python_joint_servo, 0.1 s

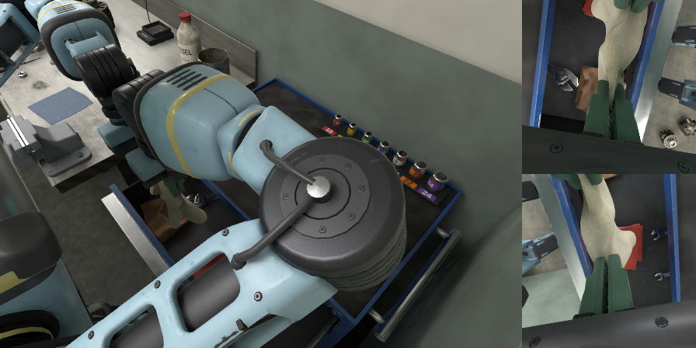R joints 130 20 -101 121 112 -74 6, 307 -24 294, -1 5 -100, 100 -1 -1, 2. L joints 118 36 -93 131 102 -71 4, 306 61 281, 0 -26 -96, -100 2 0, 3. Torso joints 496. Base. Camera 188 -381 761, 44 45 -78, 73 -69 1
right.servo_j([2.277, 0.344, -1.760, 2.111, 1.959, -1.285, 0.113])
right.gripper.move(0.002)
left.servo_j([2.065, 0.631, -1.622, 2.288, 1.785, -1.244, 0.061])
left.gripper.move(0.003)
torso.move(0.496)
base.move(0.000, 0.000, 0.000)

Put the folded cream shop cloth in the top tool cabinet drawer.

right.servo_j([2.274, 0.343, -1.763, 2.110, 1.955, -1.283, 0.114])
right.gripper.move(0.000)
left.servo_j([2.061, 0.632, -1.624, 2.288, 1.781, -1.243, 0.060])
left.gripper.move(0.000)
